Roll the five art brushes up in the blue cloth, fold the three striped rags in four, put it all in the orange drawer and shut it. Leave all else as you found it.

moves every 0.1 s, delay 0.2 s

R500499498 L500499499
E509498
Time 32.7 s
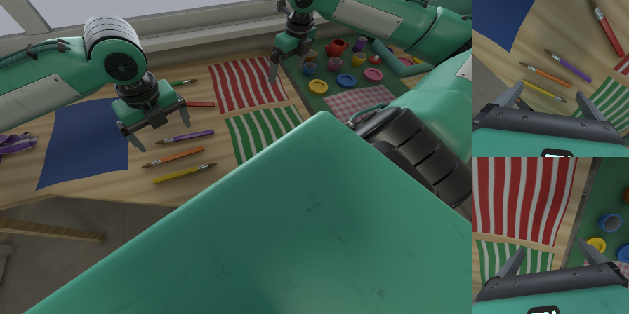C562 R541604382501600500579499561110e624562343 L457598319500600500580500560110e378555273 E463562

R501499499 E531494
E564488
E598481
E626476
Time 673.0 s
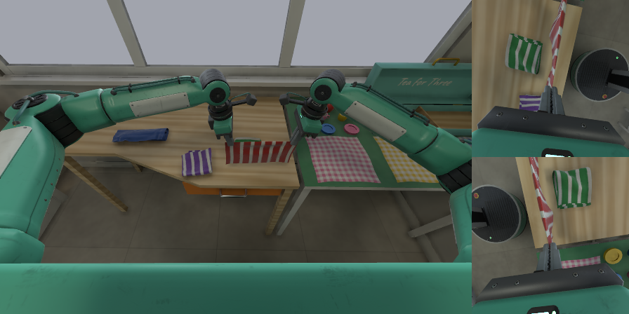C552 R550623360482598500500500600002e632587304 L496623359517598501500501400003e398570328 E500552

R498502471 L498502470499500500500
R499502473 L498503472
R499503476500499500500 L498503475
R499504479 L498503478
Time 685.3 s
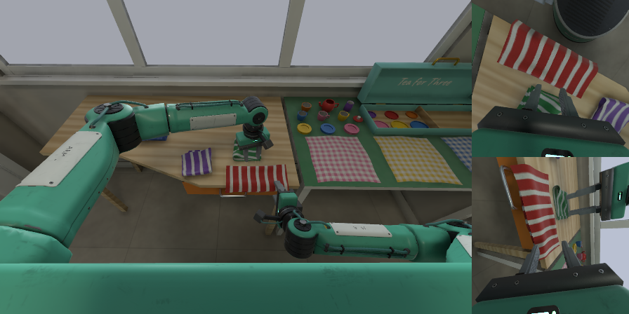C552 R534650332493542590500409542047e631620277 L517648365503600493403501477041e429579335 E500552

R486513498514502499500e481518499 L505501498501508500500
R485514498514502500504 L504502498501507500500
R485515498513501500500 L503502497502507500500
R486514498513501499500 L503501497502507500500
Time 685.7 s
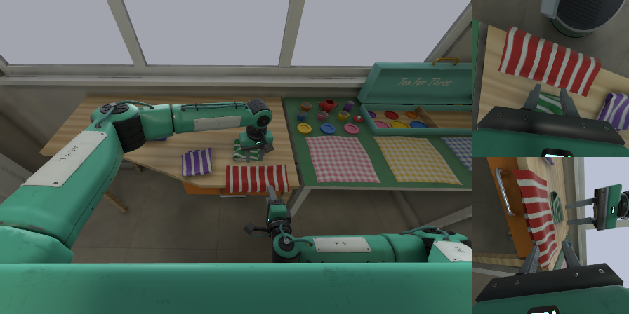C552 R529656331496524597500403524051e623628276 L519650365501600494401501488040e432579335 E500552

R487513498512502499500 L503500498501506500500
R487512498511502500500 L503500498501505501500e507497501
R489511499509501500500 L502500498501504501500
R491509499507501500503 L502500498501503500500
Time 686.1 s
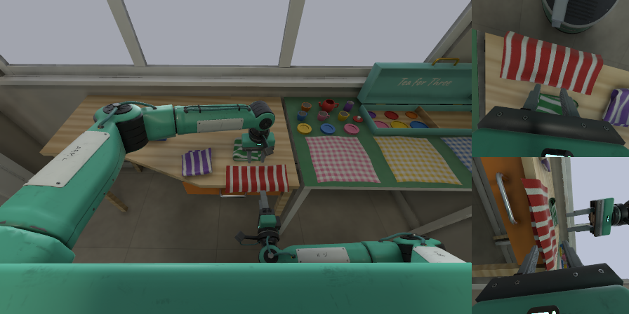C552 R524662331498507600500400507051e615635274 L520650364500600496400500496040e434579335 E500552

R493506499505501500500 L501500499500502500500
R495504499504500500500 L500500499500501500500
R498502499 L499499499500501500500
hold
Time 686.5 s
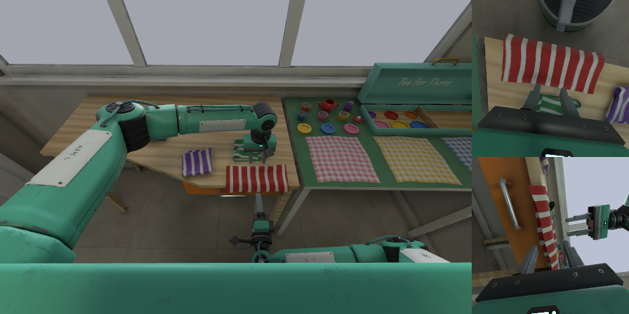C552 R521665331499500600500400500054e610638274 L521650364500600496400500499040e435578335 E500552

hold
R499499503 L500502499
R499499507 L500505499
R499499511 L499508498
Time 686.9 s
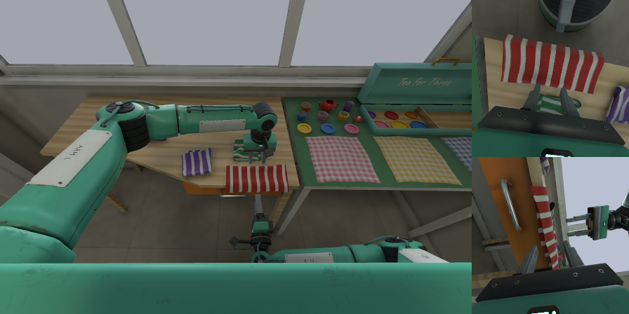C552 R521665331499500600500400500054e610638274 L521651364500600496400500499040e435578335 E500552

R499499513e498497510 L499510499
R499499515 L499511499
R500499515 L500511499
R500499514 L500512498
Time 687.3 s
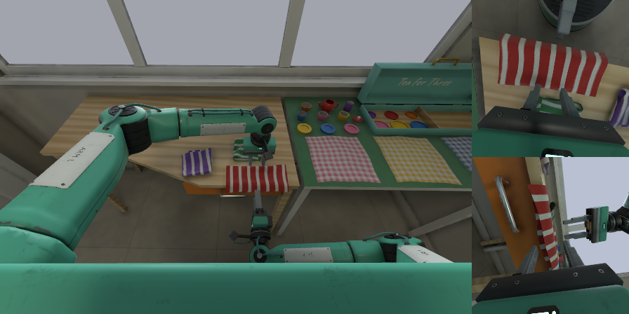C552 R521665337499500600500400500054e609637277 L521655364500600496400500499040e436581335 E500552

R500499512 L500512498
R499499509 L499510498
R499499506500500500493 L499508499
L499506499
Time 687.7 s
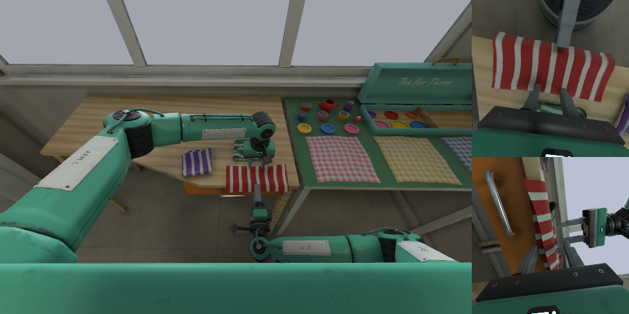C552 R521665342499500600500400500054e609636279 L521660363500600496400500499040e436584334 E500552

R500498499500500500492 L500503499
R500498497 L500501499
R500497496500500500492
R499496496
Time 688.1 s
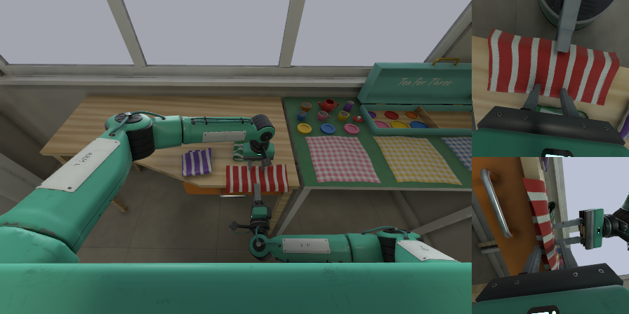C552 R521665342499500600500400500032e609636279 L521662364500600496400500499040e437585334 E500552

R499496497500500500493
R499497498
R500497498501501499496
hold
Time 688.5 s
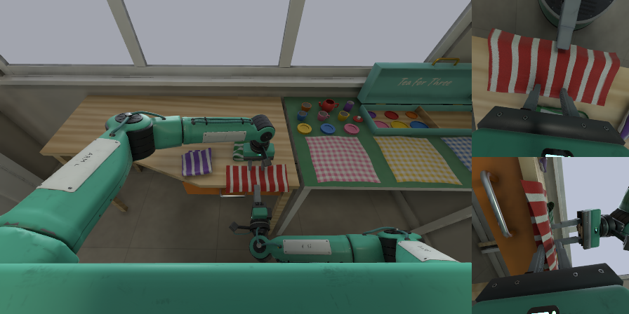C552 R521664342499500600500400500024e609636279 L521662364500600496400500499040e437585334 E500552

R499498500500500500497
R499499502
R500499502500500500496
R500499502
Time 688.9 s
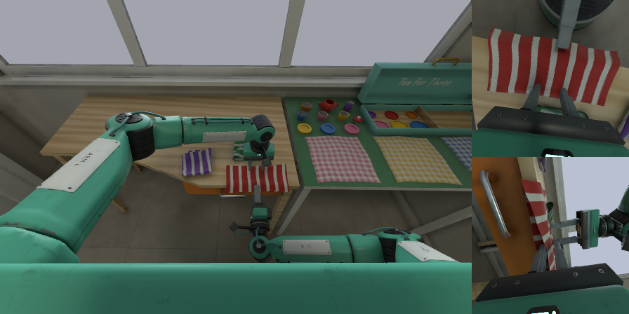C552 R521663342499500600500400500017e609636279 L521662364500600496400500499040e437585334 E500552

hold
R499499500500500500495
hold
hold
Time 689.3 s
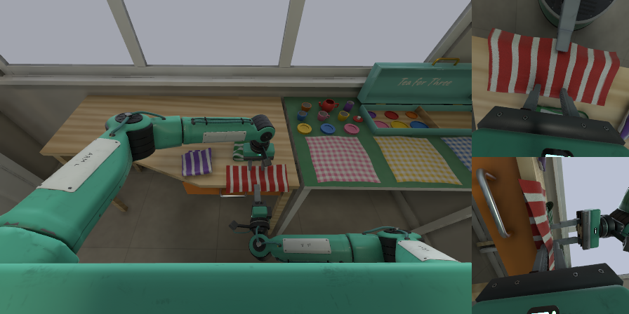C552 R521663343500500600500400500006e609636279 L521662364500600496400500499040e437585334 E500552

hold
R499499499500500500495
hold
hold
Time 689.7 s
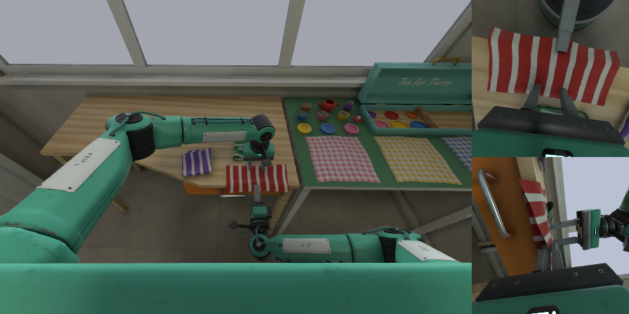C552 R521663343500500600500400500002e609636279 L521662364500600496400500499040e437585334 E500552

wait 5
R500500498500500500510
R500500497500500500520
R500500496
R499500496501500500508
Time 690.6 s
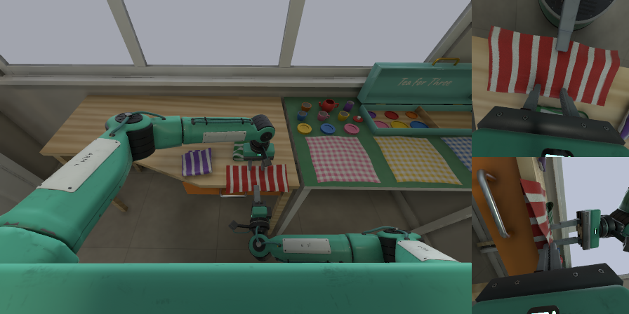C552 R521663342500500600500400500020e609636279 L521662364500600496400500499040e437585334 E500552

R499501496
R499501497500500500509
R500502498
R500502498500500500509
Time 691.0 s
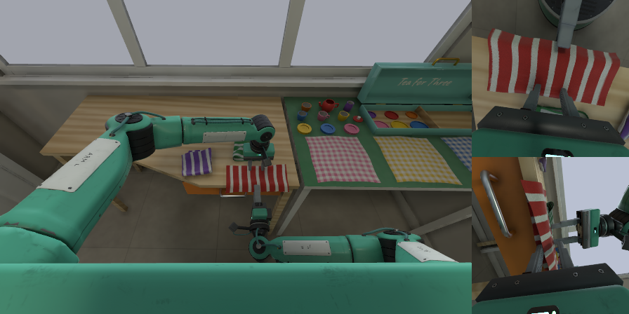C552 R521664341500500600500400500039e609636278 L521662364500600496400500499040e437585334 E500552

R499502498
R499502498500500500508e499499503
R499502499
hold
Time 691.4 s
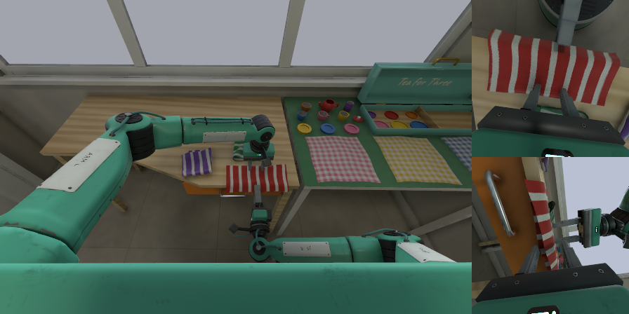C552 R521665340500500600500400500056e609637278 L521662364500600496400500499040e437585334 E500552

hold
R500500499
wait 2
R499500498505500500500
R499500497509500500497
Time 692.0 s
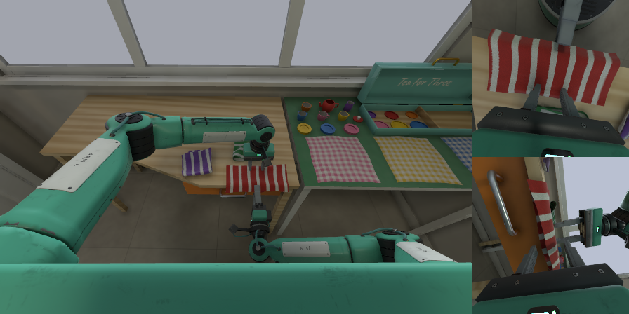C552 R521666340500500600500400500056e609637278 L521662364500600496400500499040e437585334 E500552

R499501496513500500500
R500501497515500500500
R499502497516499500500
R500502496516499500500
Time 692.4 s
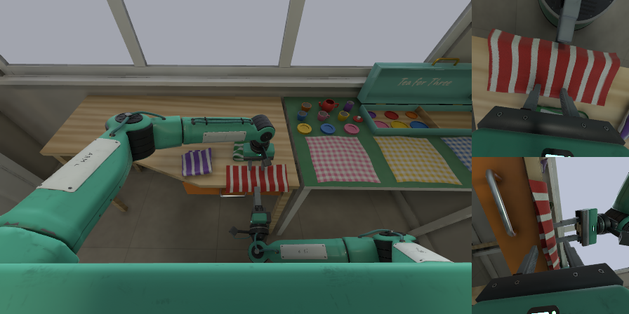C552 R521667339500486599500401486053e605639278 L521662364500600496400500499040e437585334 E500552

R499501496516500500500
R499501496514500500497e485504505
R499500498511500500500
R500500499507500500500
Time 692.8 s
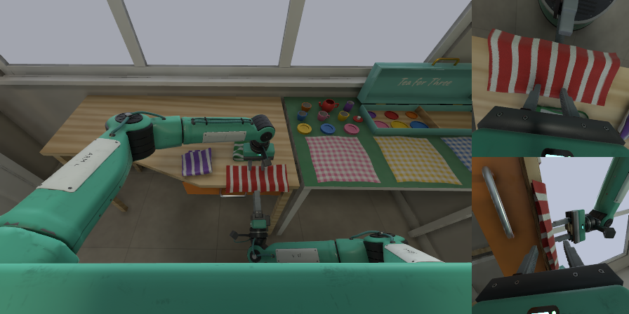C552 R521668338500464593500407464050e600641278 L521662364500600496400500499040e437585334 E500552

R500499501
R499498502501500500497
R499497504
R500497505
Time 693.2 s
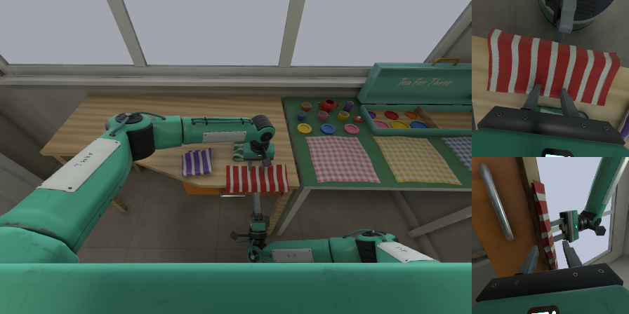C552 R521668338499456590501410456047e598641279 L521662364500600496400500499040e437585334 E500552

R500497505
R499496504500500500494
R499496503
R499495502500500500495
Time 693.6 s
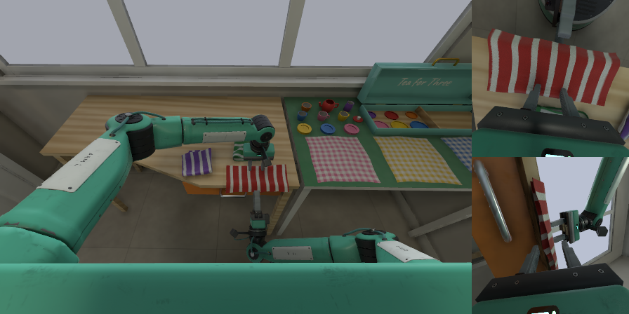C552 R521667340500456590501410456041e598641280 L521662363500600496400500499040e437585334 E500552

R500495501
R500495500500500499495
R500494500
R500493501501500500494
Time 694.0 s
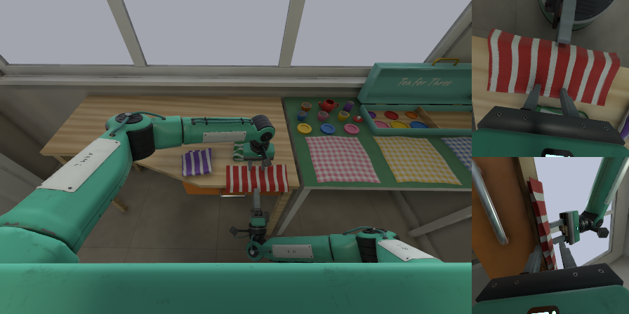C552 R521666341499457590501410457032e599640281 L521662363500600496400500499040e437585334 E500552

R500493501
hold
hold
hold
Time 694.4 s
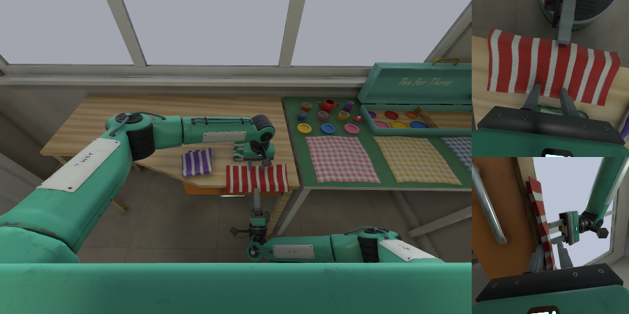C552 R521665341499457590501410457028e600640280 L521662363500600496400500499040e437585334 E500552

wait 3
R500495500503501499500
hold
R500495500503500500495
R500497500502500500500
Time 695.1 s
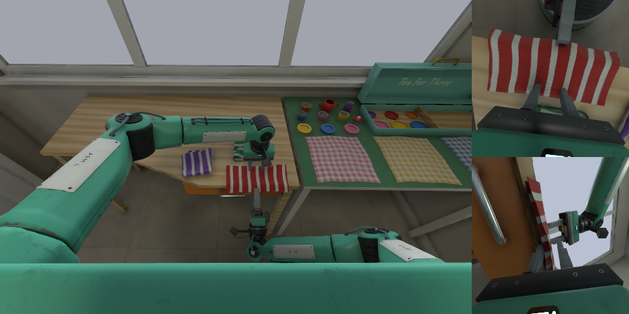C552 R521664341500457590500410457026e599640281 L521662363500600496400500499040e437585334 E500552

R499497500501500500496
R499496500
R500495500500500500496
R500495500
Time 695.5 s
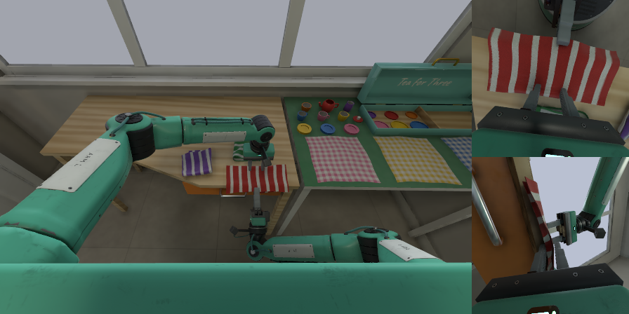C552 R521663341500455589500411455018e599640281 L521662363500600496400500499040e437585334 E500552

R500496501501500499494
hold
R500499501500500500495
R499499502500500500495
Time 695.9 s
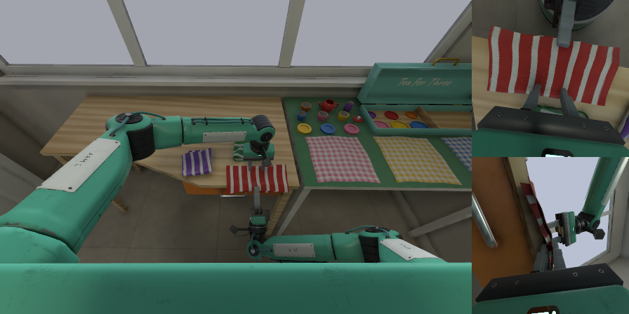C552 R521662342499455589500411455011e600639281 L521662363500600496400500499040e437585334 E500552

R499499502500500500495
R499499502500500500495
hold
hold
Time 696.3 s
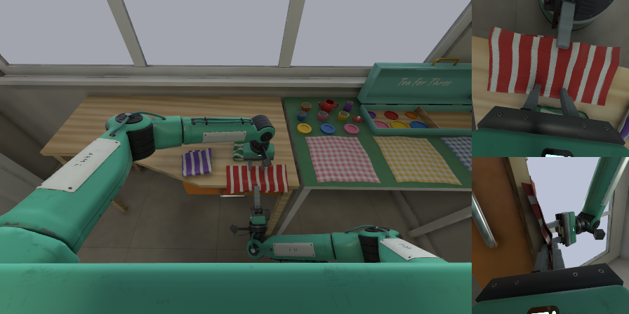C552 R521662342500455589500411455009e600639282 L521662364500600496400500499040e437585334 E500552

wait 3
R499499500
R499499499
R499499498499499500500
R499499498498499500500
R500499498495500500500
R499499499492500500500
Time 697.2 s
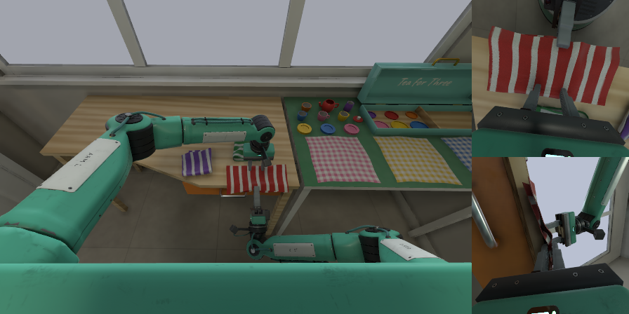C552 R521662342499456590500410456009e600639281 L521662363500600496400500499040e437585334 E500552

R499499499488500500500
R499498500486500500500e511495500
R500498500487500500500
R499498500491500500500
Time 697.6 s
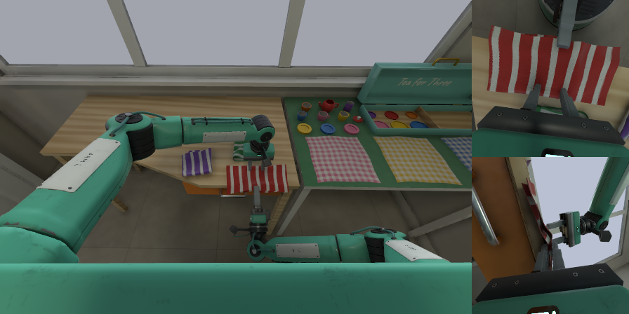C552 R521662342499471596500404471009e604638280 L521662364500600496400500499040e437585334 E500552

R500499499495500500500
hold
hold
R499499499
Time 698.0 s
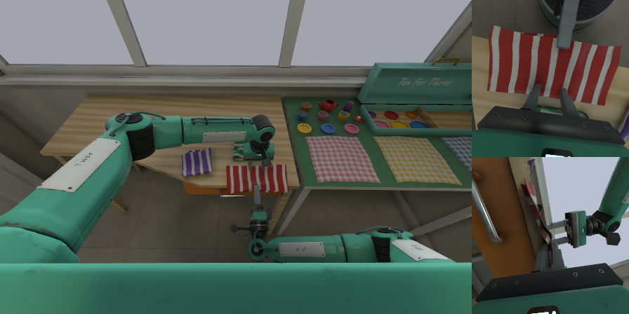C552 R521661342499479598500402479009e606637280 L521662364500600496400500499040e437585334 E500552

hold
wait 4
L499501499
L499502499
L499503499
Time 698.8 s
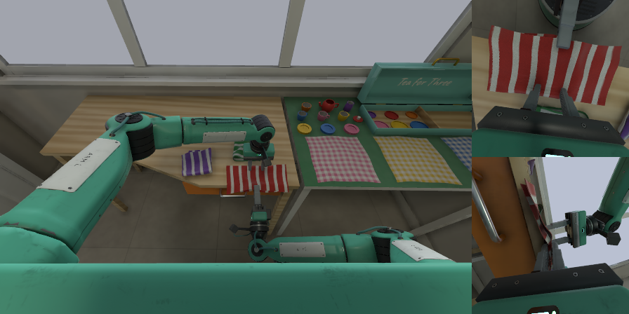C552 R521661342499479598500402479009e606637280 L521663363500600496400500499040e437585334 E500552

L500502499
L500502499
L499503499
L499503499
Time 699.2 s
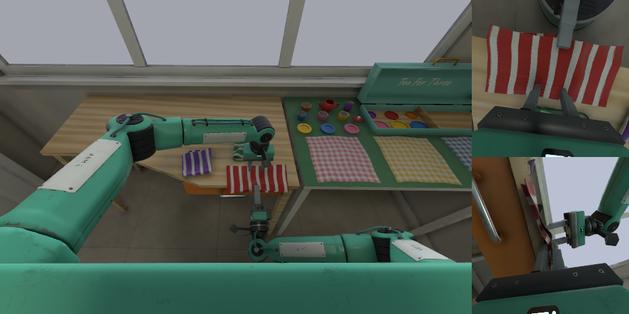C552 R521661342499479598500402479009e606637280 L521663364500600496400500499040e437586334 E500552

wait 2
L499503499500500500490
hold
L499502499
hold
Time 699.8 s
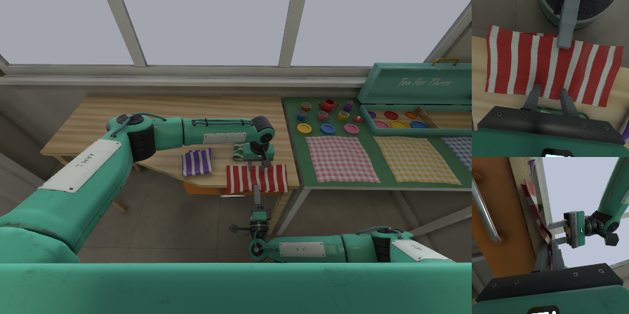C552 R521661342499479598500402479009e606637280 L521663364500600497400500499031e437586334 E500552

L499502499500500500490
hold
hold
hold
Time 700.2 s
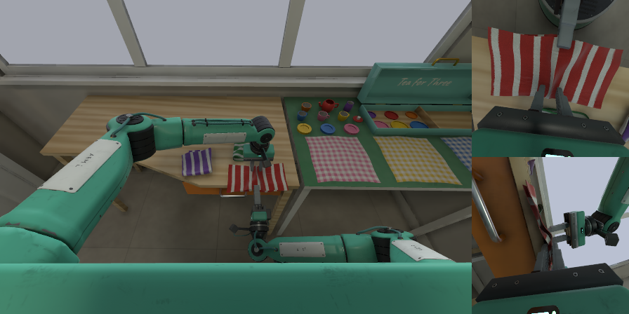C552 R521661342499479598500402479009e606637280 L521663364500600497400500499022e437586334 E500552

L499503499500500500490
hold
L499502499500500500497
hold
L499502499500500500494
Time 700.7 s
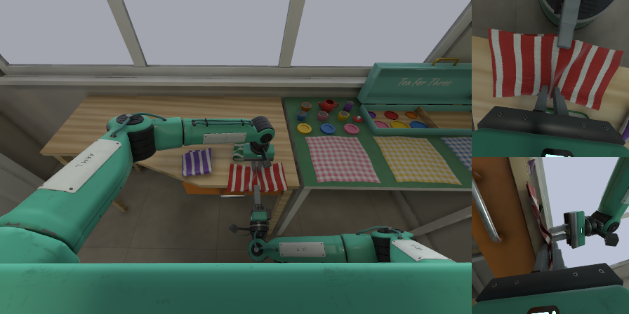C552 R521661342499479598500402479009e606637280 L521663364500600497400500499011e437586334 E500552

L499503499500500500494
hold
L499502499
hold
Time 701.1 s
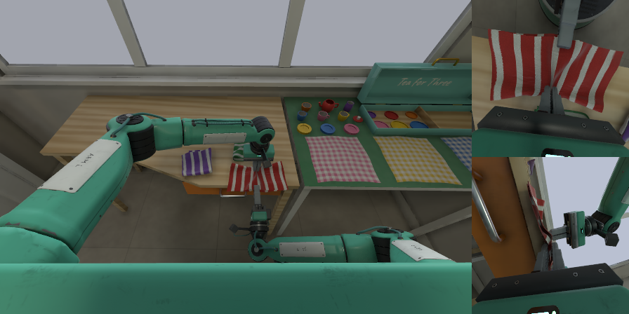C552 R521661342499479598500402479009e606637280 L521663364500600497400500499003e437586334 E500552

hold
hold
hold
L499503499
hold
hold
L499502499
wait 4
L499503499
hold
hold
L499502499
hold
hold
hold
L499503499
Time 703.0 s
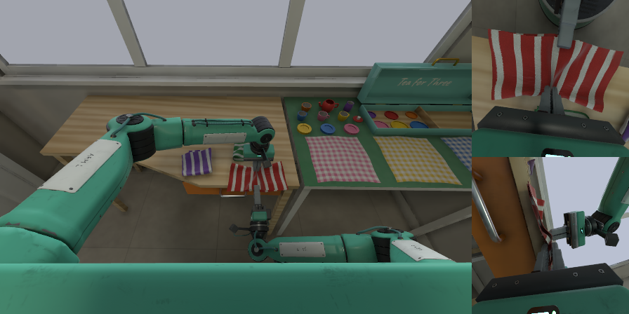C552 R521661342499479598500402479009e606637280 L521663364500600497400500499003e437586334 E500552

hold
L499502499
hold
hold
L499503499
hold
L499502499
hold
hold
hold
L499503499
hold
L499502499
hold
hold
hold
L499503499
hold
L499502499
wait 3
L499503499
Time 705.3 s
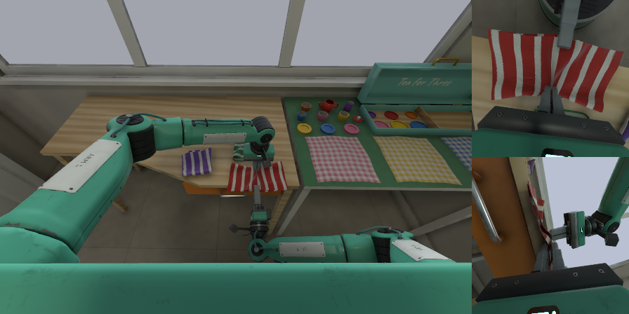C552 R521661342499479598500402479009e606637280 L521663364500600497400500499003e437586334 E500552

hold
L499502499
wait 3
R500497500499500500500 L499500499
R500494500498500500500 L499497498
R500490500496500500500 L499494498499500500500
R499487499495500500500 L499490498
R499486500495500500500 L499487499
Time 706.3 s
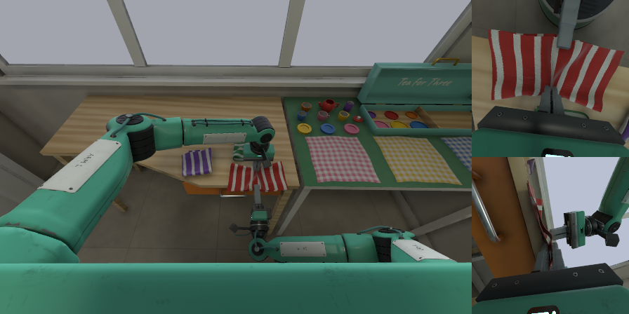C552 R521659342499482598500402482009e608636280 L521663363500600496400500500003e437585333 E500552

R499486500495500500500 L499487499
R499487500496500500500 L499489499
R499488500496500500500 L499490499
R500491500497500500500 L500491499
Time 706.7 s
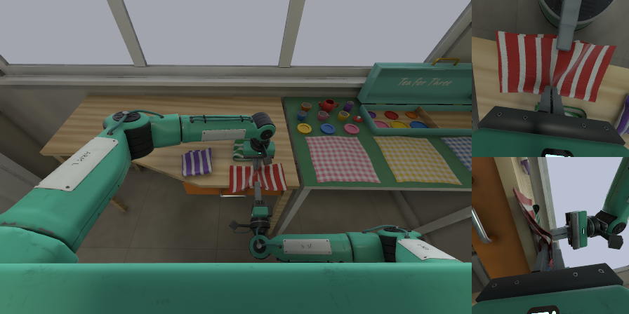C552 R521654342499490599500401490009e610635280 L521658363500600496400500499003e436583334 E500552

R500493500498500500500 L500494499
hold
L499498499
hold
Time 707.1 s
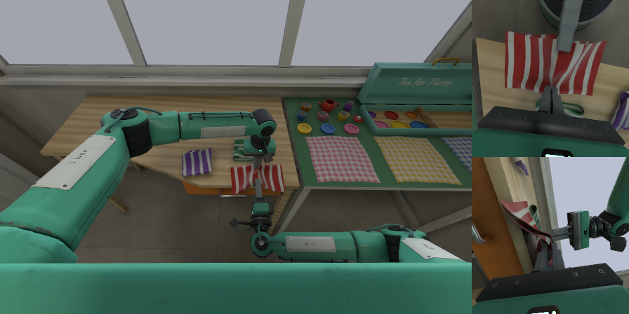C552 R521651343499493600500400493009e611634280 L521656363500600496400500500003e435582334 E500552

L499499499
hold
hold
R499494499499500500500e500497505 L499494499
R499489499 L499488499
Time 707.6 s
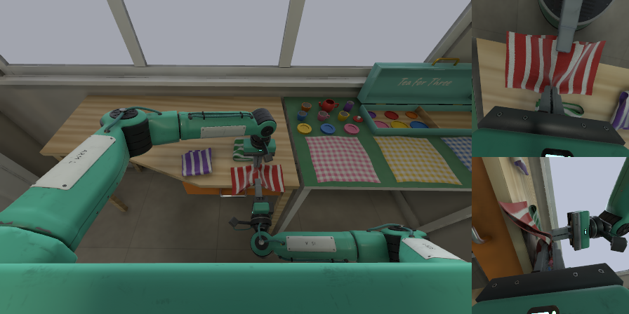C552 R521651343499493600500400493009e611634280 L521655363500600496400500500003e435582334 E500552

R500484500498501500500 L500482500
R500481500498501500500 L500480500
R500478500497500500500 L500477500
R500477500497500500500 L499476500
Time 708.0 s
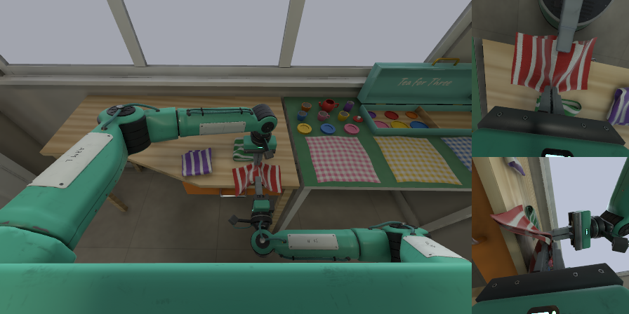C552 R521646343500496600500400496009e612633282 L521650363500600496400500500003e435579335 E500552

R500477501497500500500 L499476500e500486503
R500478501497500500500 L500476500
R500480501497500500500e503493508 L500478500
R501483501497500500500e502494508 L500481500
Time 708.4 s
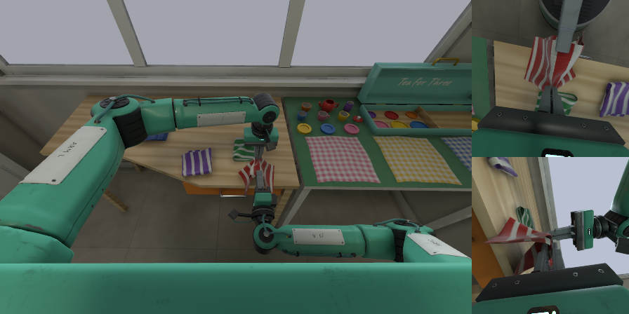C552 R522636343499501600501400501009e614631283 L521639364500600496400500500003e434573336 E500552

R501486501497500500500e502495506 L500485501
R501491501497500499500 L501489501
R504494500498500500500 L504493500
R508497501498500500500 L508495500
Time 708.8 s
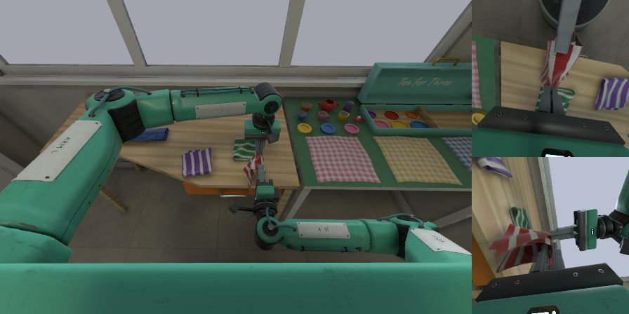C552 R522631344499505600500400505009e615628286 L521634364500600496400500500003e434570337 E500552

R514498502497500500500 L513497501
R518499502497500500500 L518497502
R521499502497500500500 L521497502
R523499501497501500500 L523497501
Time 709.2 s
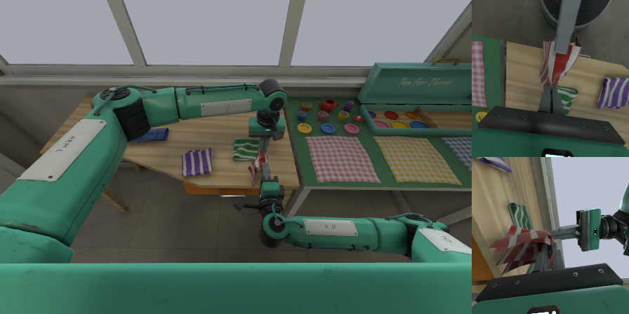C552 R529631345499510600500400510009e620625284 L528632365500600496400500499003e439570337 E500552

R522498501497501500500e521484495 L522498501
R519499501498500500500e519484496 L519498501
R514499501 L514498501
R510499500499500500500 L509499500
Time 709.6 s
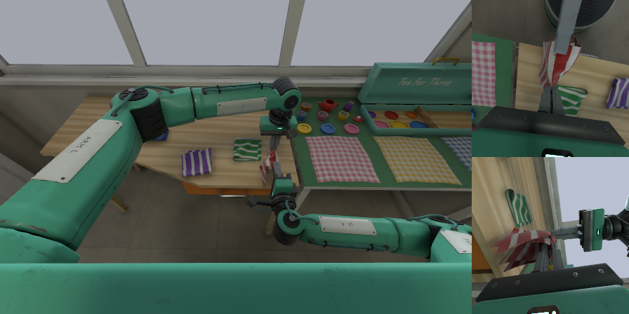C552 R536630346499513599500401513009e628619282 L536632366500600496400500500003e449570336 E500552

L504499500
hold
hold
hold
